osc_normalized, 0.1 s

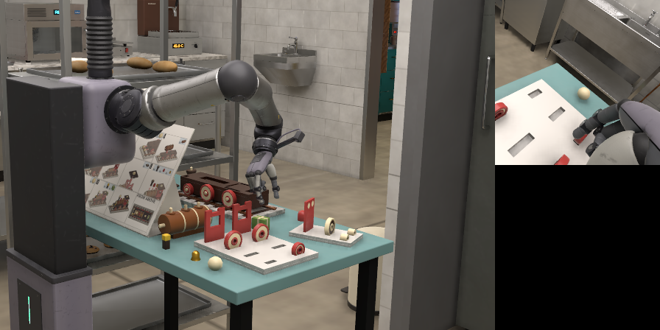R 302 -365 121, 10 -33 -94, -98 -17 -5, 30, tips 12 10 105, 12 69 105, 5 37 62, -8 34 55. Base. Camera -942 -1682 615, 65 73 -22, 75 -66 2

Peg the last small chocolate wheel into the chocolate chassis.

[-0.027, -0.162, -0.041, -0.003, 0.007, -0.036, 0.24, 0.000, 0.000, 0.000, 0.000, 0.000, 0.000, 0.000, 0.000, 0.000, 0.000, 0.000, 0.000, 0.000, 0.000, 0.000]
